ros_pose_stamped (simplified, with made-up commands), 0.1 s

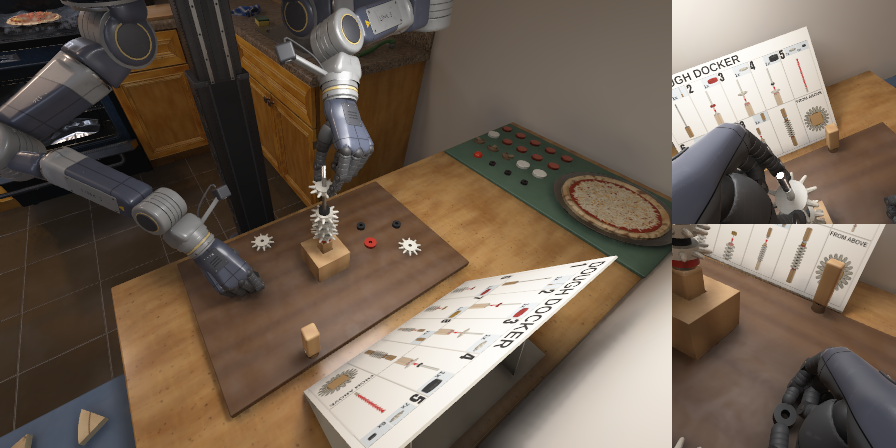R 474 -161 13, -5 40 -91, 99 13 0, 9, tips 17 28 107, 18 61 109, 6 43 74, -10 41 66, -22 40 59. L 522 -7 250, 0 -37 -93, -100 0 0, 17, tips 15 -22 124, 15 -65 126, 6 -44 67, -10 -41 59, -22 -40 54. Base. Camera 878 -225 584, -57 39 -72, 55 84 2
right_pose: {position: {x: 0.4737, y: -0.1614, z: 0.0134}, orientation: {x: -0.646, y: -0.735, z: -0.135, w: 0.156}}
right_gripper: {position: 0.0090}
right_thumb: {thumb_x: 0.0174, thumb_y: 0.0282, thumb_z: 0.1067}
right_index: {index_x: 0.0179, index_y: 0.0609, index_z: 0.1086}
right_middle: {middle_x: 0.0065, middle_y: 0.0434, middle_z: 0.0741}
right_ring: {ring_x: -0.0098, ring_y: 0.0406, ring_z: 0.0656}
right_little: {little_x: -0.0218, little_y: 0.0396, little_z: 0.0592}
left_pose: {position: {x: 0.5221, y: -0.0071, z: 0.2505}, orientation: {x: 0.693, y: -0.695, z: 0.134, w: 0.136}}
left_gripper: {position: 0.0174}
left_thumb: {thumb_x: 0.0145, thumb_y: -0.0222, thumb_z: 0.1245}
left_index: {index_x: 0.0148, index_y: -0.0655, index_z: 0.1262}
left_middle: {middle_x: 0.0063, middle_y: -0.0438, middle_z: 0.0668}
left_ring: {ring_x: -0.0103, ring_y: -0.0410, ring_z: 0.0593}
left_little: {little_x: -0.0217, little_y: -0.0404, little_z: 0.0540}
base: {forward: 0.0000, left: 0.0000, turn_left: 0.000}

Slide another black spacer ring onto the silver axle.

right_pose: {position: {x: 0.4737, y: -0.1618, z: 0.0217}, orientation: {x: -0.646, y: -0.735, z: -0.135, w: 0.156}}
right_gripper: {position: 0.0032}
right_thumb: {thumb_x: 0.0174, thumb_y: 0.0332, thumb_z: 0.1047}
right_index: {index_x: 0.0189, index_y: 0.0559, index_z: 0.1056}
right_middle: {middle_x: 0.0065, middle_y: 0.0434, middle_z: 0.0711}
right_ring: {ring_x: -0.0098, ring_y: 0.0406, ring_z: 0.0626}
right_little: {little_x: -0.0208, little_y: 0.0395, little_z: 0.0562}
left_pose: {position: {x: 0.5223, y: -0.0076, z: 0.2298}, orientation: {x: 0.693, y: -0.695, z: 0.134, w: 0.135}}
left_gripper: {position: 0.0024}
left_thumb: {thumb_x: 0.0144, thumb_y: -0.0312, thumb_z: 0.1226}
left_index: {index_x: 0.0160, index_y: -0.0575, index_z: 0.1245}
left_middle: {middle_x: 0.0062, middle_y: -0.0437, middle_z: 0.0672}
left_ring: {ring_x: -0.0105, ring_y: -0.0413, ring_z: 0.0591}
left_little: {little_x: -0.0213, little_y: -0.0403, little_z: 0.0544}
